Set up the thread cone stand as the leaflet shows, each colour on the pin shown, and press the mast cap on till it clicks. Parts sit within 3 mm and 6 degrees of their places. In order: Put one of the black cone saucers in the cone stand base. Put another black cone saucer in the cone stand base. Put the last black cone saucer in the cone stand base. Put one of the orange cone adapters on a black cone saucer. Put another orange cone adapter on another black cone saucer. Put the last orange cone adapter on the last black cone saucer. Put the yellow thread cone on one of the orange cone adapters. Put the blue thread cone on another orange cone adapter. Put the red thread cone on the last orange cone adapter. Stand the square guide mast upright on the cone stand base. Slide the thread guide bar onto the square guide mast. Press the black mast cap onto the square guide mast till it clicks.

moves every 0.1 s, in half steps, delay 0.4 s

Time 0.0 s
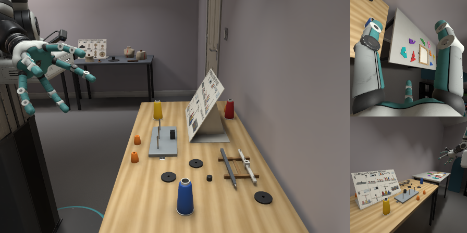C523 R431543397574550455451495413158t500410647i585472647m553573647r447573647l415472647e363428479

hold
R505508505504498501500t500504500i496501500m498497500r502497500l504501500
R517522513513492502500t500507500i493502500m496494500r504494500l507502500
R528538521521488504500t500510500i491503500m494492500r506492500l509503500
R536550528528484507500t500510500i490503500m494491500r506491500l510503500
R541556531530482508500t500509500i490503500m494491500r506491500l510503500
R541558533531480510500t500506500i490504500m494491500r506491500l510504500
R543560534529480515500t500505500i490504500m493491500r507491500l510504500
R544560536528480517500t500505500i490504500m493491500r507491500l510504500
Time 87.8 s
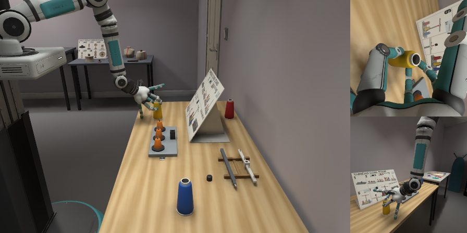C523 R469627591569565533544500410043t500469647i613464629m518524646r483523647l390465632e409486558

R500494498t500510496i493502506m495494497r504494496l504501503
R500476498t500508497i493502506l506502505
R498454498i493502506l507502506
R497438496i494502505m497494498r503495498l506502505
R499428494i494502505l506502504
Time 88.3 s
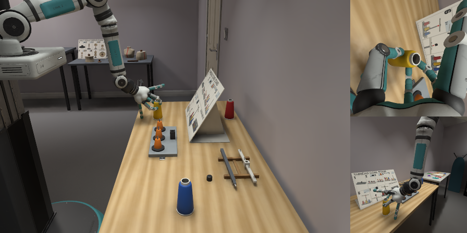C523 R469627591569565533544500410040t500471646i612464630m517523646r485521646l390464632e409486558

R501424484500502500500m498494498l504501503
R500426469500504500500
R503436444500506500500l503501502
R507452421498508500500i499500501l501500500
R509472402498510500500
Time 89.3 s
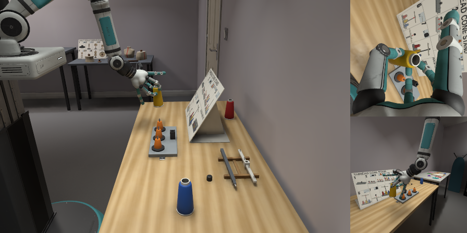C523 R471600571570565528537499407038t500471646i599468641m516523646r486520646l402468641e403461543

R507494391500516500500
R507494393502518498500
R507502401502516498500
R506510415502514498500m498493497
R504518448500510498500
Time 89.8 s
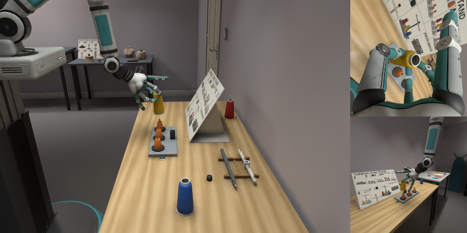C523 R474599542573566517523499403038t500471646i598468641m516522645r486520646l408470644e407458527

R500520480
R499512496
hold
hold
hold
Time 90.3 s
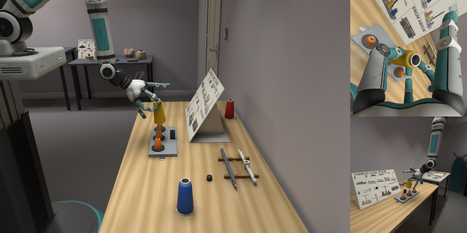C523 R475602521576565509512500401038t500471646i598468641m516522645r486520646l410471645e411460514

R497504496500500502500
R497510496499500506500
R497512496498500509500r501496499
R498510498498500509500
R498512498499500506500
R497514496499500506500
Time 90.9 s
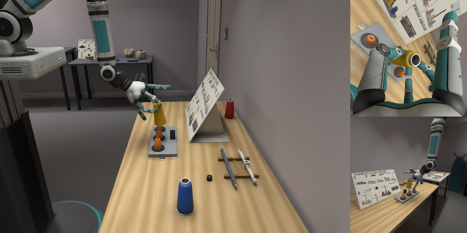C523 R475603521576565509511500401038t500471646i598468641m516522645r486520646l410471645e413462514

R497522496499500506500
R497530496
R498542498
R498550498
R498542498
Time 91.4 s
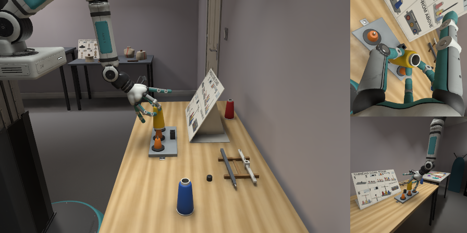C523 R475607520571570507511499401038t500471646i598468641m516522645r486520646l410471645e413463514

R498526498
R498510498
hold
hold
Rt500506498m498495498r500497499
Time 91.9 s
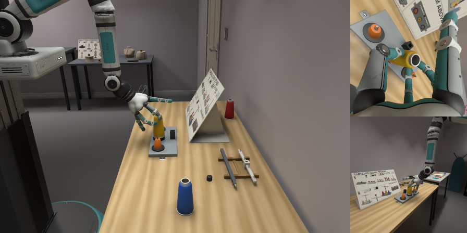C523 R475619520570571507512499401038t500471646i598468641m516522645r486520646l410471645e419473515

R497494496t500502500i501500500m499498500r500499500
R495474495t500499500m500501500r500501500
R496452489500502500500r500501500
R500442469500506500500m501501500r499501500
R503446444502510502500t500499500r499502500l499500499
R511468420502514502500t500494500i507498495m504505500r494507500l488496493
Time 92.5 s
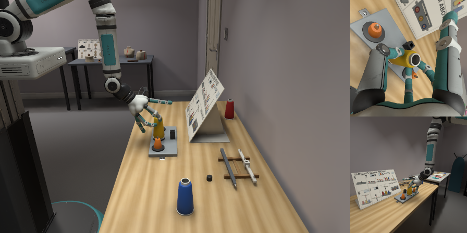C523 R475620520570571507512499401038t500470646i598468641m517522645r486520646l410471645e420474514

R520490404502518502500t500490501i510497492m506508501r492510501l484495490
R523504398502520502500t500488501m507511501r491512501l482494488
R522508396502520500500i508497493
R522506396502518500500t500496500i506498495l492497493
R521506398502518500500m502502500
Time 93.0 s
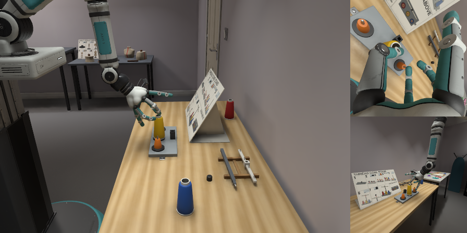C523 R476608509569572503505500400043t500468646i600468640m518524646r484522646l408470644e414463507

R521508398500518498500i502499498r499501500l497499497
R521508398499516496500l497499497
R521508398500516498500
R523506398500516498500i502499498
R523506398499514496500i503499497l497499497
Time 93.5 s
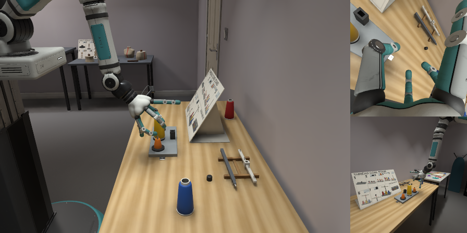C523 R482610481569572493487502401069t500457647i612464630m525534647r475534647l390464632e414466491

R521506398497512495500
R521508398497512495500i501500499
R521506398497512495500i502500498
R521506398497512495500
R521506400495512495500
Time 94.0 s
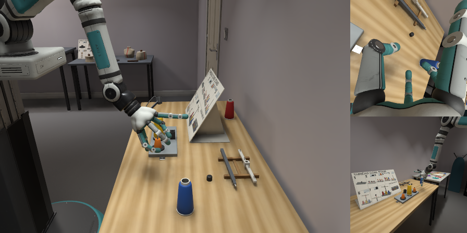C523 R488613453569571483473503404069t500457647i612464630m525534647r475535647l389464631e413472477

R518506407495510495500
R517506419495508495500
R511504443
R506500468498504498500
R502496487
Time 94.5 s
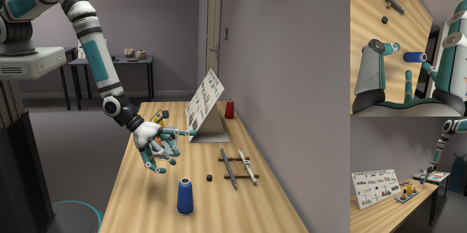C523 R494615425570567474463502407070t500457647i611464631m525535647r475535647l389464631e412482465

hold
hold
hold
hold
hold
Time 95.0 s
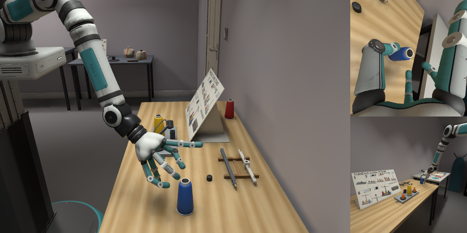C523 R497616411570565469459500409070t500457647i611464631m525535647r475535647l389464631e411488459

R499498504
hold
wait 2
R506512499t500504500i502499498m498497500r503496500
R513526495t500507500m496495500r505494500
R519534492t500510500m494492500r504495500
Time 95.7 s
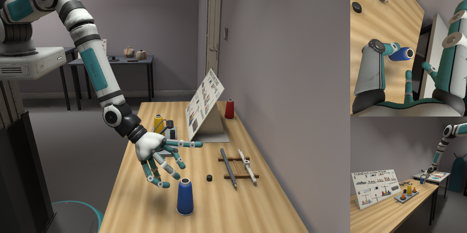C523 R497617411570564469459500409070t500457647i611464631m525535647r475535647l389464631e411488460

R519534492t500505500m497496500r504495500
R515530493t500505500m497496500r503495500
R511520496t500502499m499499499r502497499l499500499
R506508499t500506498i499500501m497496499r503496498l501500500
Rt500501500i501500499m499498500r501499500l498499498
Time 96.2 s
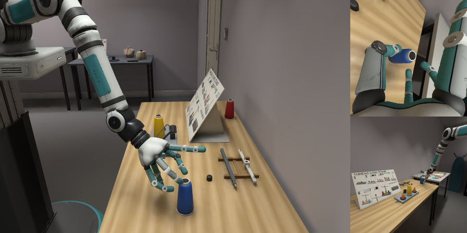C523 R500622410570564469459500409058t500463647i612464630m522530647r478530647l389464631e413493459

Rt500502500i500500499m499499500r501498500l498499498
R496498501t500504499i498500501m498497499r503496499l499500499
Rt500499500i502499498m500500501r499500500l497499497
R498498500t500498501m500500501
Ri506498494r498502501
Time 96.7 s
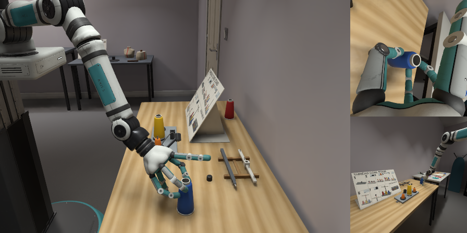C523 R503627409570564469459500409046t500470646i612464630m519526646r482525646l391464633e414500459

Rt500502501i503499497m498498500r502498501l497499497
Rt500505500i501500499m497496500r503497500
Rt500506500m497495500r504496500
Rt500501500m497495500r501499500
Rt500503498m498498498r502497498
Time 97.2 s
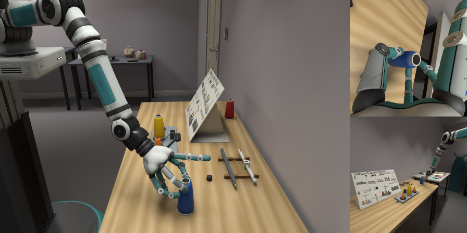C523 R503627409570564469459500409046t500469647i612463630m519525647r481525646l389464631e414500459

Rt500507497i499500501m496495497r503494497l501500500
Rt500511495i496501504m495494496r505493496l504501504
Rt500510496i493502506r504494497l506502505
R497486505i492503506m496493497r504493497l506502505
R494466513500498500500i494502505l505502504
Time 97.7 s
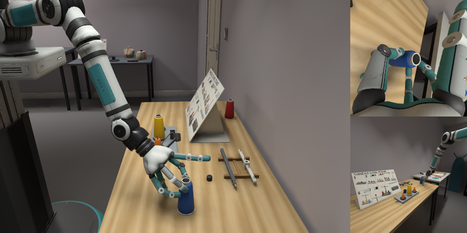C523 R503627409570564469459500409040t500471647i611464631m516523647r484523647l389464631e414500459

R489454535502494500500i495502504l505502504
R477458568502492502500i494502504
R467464592503488504500i497501502m497493497
R465468603503486504500
R465470601502486502500i499500501
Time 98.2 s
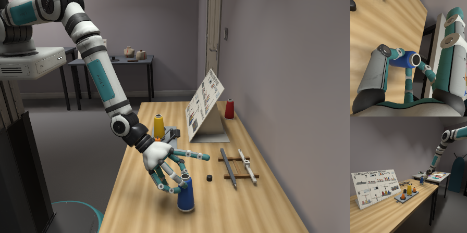C523 R503623411570565470460500408039t500472647i603467638m515523647r484522646l397466638e414497459

R467472600500486502500
R467472600500484502500
R465470603500484500500i501500499r503493498
R465470601502484500500
R467472600502482500500
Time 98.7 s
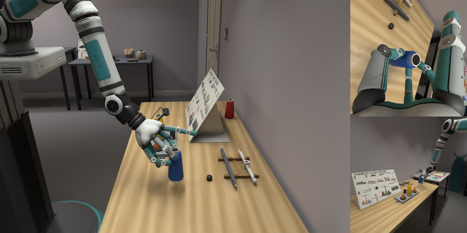C523 R494614436572567479471501404039t500472647i599468641m516522646r484522646l400468640e413480468

R467472600500482498500i498501501m498492497
R465472601500482498500
R464472599500482498500i496501502
R466472598500480498500i496501502
R468478594499480496500
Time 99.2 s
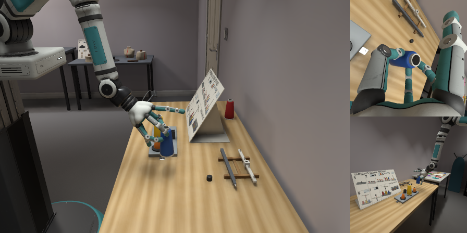C523 R486607464574567490485501401039t500472647i599468640m516522646r484522647l400468640e412468479

R470486587499480496500i496501502
R478500563500486498500
R488514531502492498500
R493518507
Ri498501501
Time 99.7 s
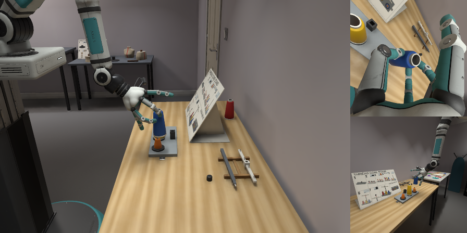C523 R478600488576565501501500400038t500472647i594469643m516522646r484522647l400468640e410460492

hold
hold
hold
hold
R500498498
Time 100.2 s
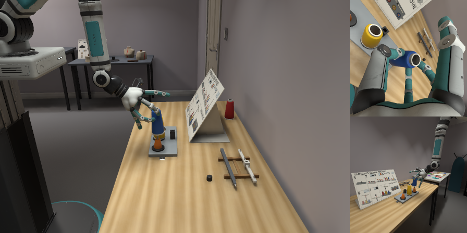C523 R475603497576564506508500400038t500472647i591470645m516522646r484522647l400468640e412462496

R499498496
hold
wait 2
R498508498498500502500
R500518498499500504500
R500522498499500506500
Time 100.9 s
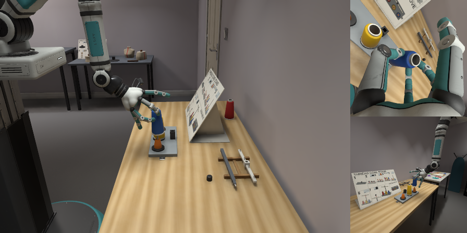C523 R475603497576564506508500400038t500472647i590471645m516522646r484522647l400468640e412462495

R499524496499500506500
R498528498
R498534498
R498544498
R498548498
R498538498
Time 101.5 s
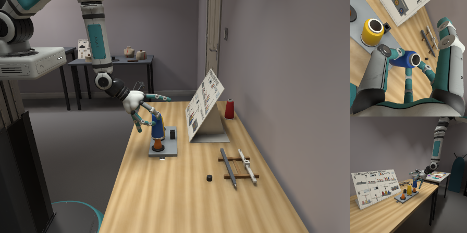C523 R476608497574568506508500400038t500472647i590471645m516522646r484522647l400468640e414465495

R498524498t500510496i499500500m499492497r502493497
hold
R498500500
hold
hold
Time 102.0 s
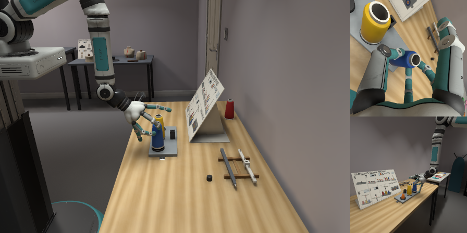C523 R476619497573568506508500400038t500472647i590471645m516522646r484522647l400468640e420475494

Rt500507497m498494498r501495498
R498494498t500503499m499498499r500498499
R494478499t500499500m500501500r500501500
R492458500m501501500r500501500
R491436498t500499500r500501500
R491422498m501501500r499501500
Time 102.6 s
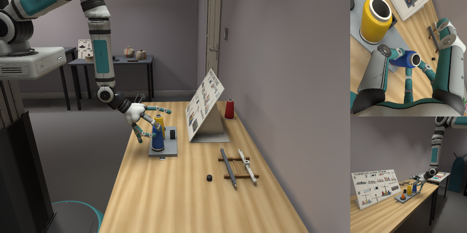C523 R476620497573568506508500400039t500472647i589471645m517522647r484522647l400468640e421476494

R496414499t500496500i511497494m503504500r497504500l494498496
R498412500t500493500i513496492m504506500r495506500
R498418500t500492500i513496492m504507500r494507500l490497492
R498430498i512496492m503505500
R500452498i509497494l493498494
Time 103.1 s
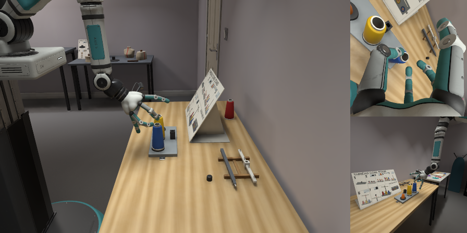C523 R474606497573568506508500400042t500470647i589471645m518523647r484523647l400468640e414464495

R500472498i508497494r499501500
R500486498i506498495l496499496
hold
Ri503499497
hold
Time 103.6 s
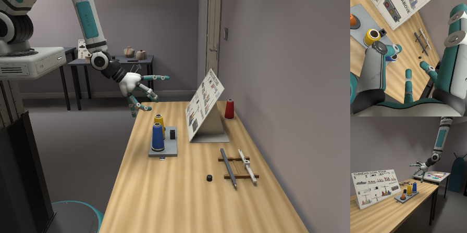C523 R474588497573568506508500400059t500462647i607465634m522530647r478531647l391465633e400448498

hold
B504500500
B512500500
B521499500
B529499500
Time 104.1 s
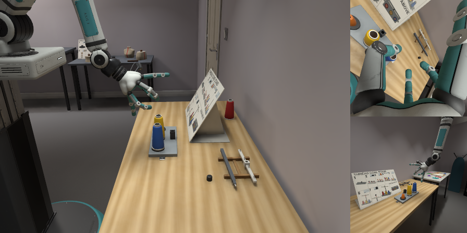C523 R474587496573568506508500400060t500462647i612463629m522531647r478531647l390465632e398447498

B535499500
R502500500 B541499500
B545499500
B548499499
B549499499
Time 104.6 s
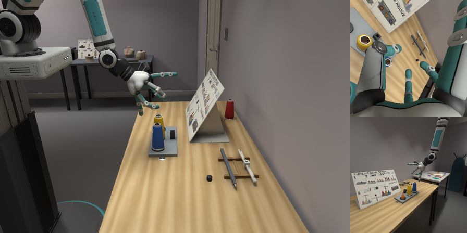C523 R484587496573568506508500400060t500462647i613463629m522531647r478531647l390465632e406447498

B549499500
B547498500
B543498500
B538499500
B533500500
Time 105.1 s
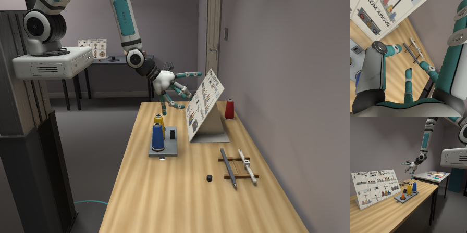C523 R509587497573568506508500400060t500462647i613463629m522531647r478531647l390465632e431447498

B526500500
B517499500
B509499500
hold
hold
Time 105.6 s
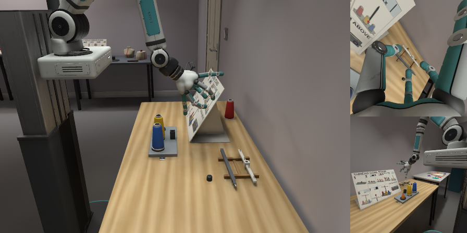C523 R530587497573568506508500400060t500462647i613463629m522531647r478531647l390465632e453447498

hold
hold
hold
hold
hold
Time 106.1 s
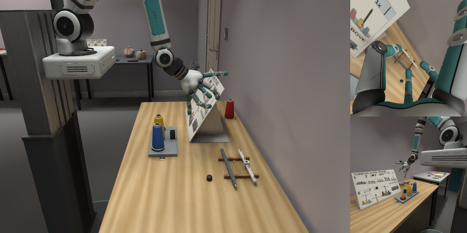C523 R533587497573568506508500400060t500462647i613463629m522531647r478531647l390465632e458447498

R504488511492494502500t500499500m501501500r499501500
R513476526485488505500t500497500m502503500r498502500
R520468541481482508500
R526466548478478511500r499502500
R529466553476476513500
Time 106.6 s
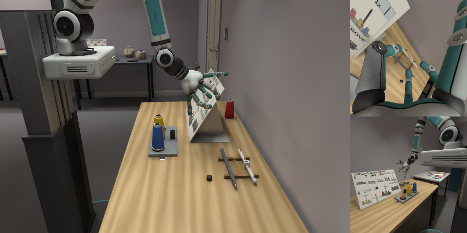C523 R534587497573568506508499400060t500462647i613463629m522531647r478531647l390465632e458447498

R532464557476474513500
R532464559478474514500
R532466557482474514500
R523474542488480511500
R513484526493488507500
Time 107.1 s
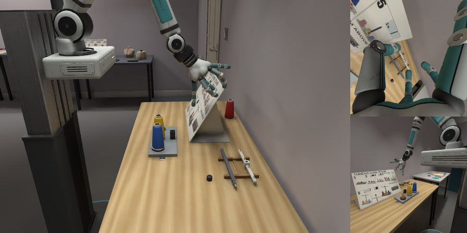C523 R541579509565575504528481406066t500459647i613463629m524533647r476533647l390465632e452442506

R509490516495492505500
R509490515497492505500
R508490519497492507500
R509488523497490507500
R511488522497490507500
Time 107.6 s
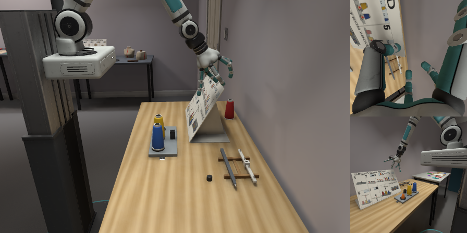C523 R547573521556582505547473416066t500459647i613463629m524533647r476533647l390465632e450440512

R522482536498482511500
R531474553497472515500
R535472562498468519500
R535474562500468518500
R534476560504466518500
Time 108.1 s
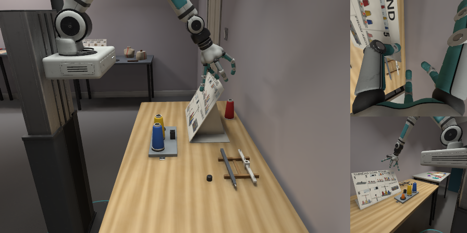C523 R551570527550586507556474421066t500459647i613463629m524533647r476533647l390465632e450441514

R534478558507466515500
R533484555509466513500
R531492555511466512500
R532506559513466512500
R533520563514466509500
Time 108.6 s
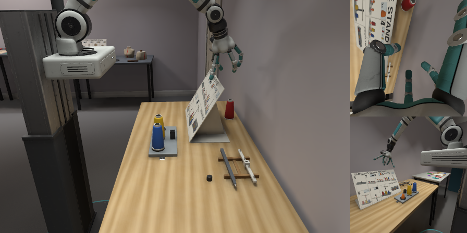C523 R560564544532593519580485442066t500459647i613463629m524533647r476533647l390465632e457446517

R529538562513472506500
R522554559511482502500
R514566550506492501500
R510572541502496500500
R505574536
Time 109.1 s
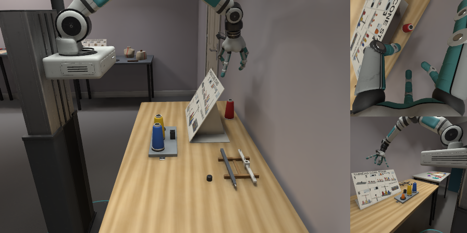C523 R569566561513593536595498470066t500459647i613463629m524533647r476533647l390465632e470460521

R505574534
R502570532
R502570530
R500568529
R497568527
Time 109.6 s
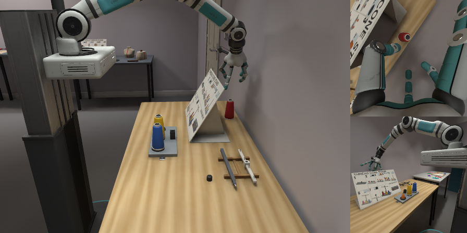C523 R573585574509592539597500476066t500459647i613463629m524533647r476533647l390465632e480477527

R497566527
R497562525
R498546519
R498530513
R499514506
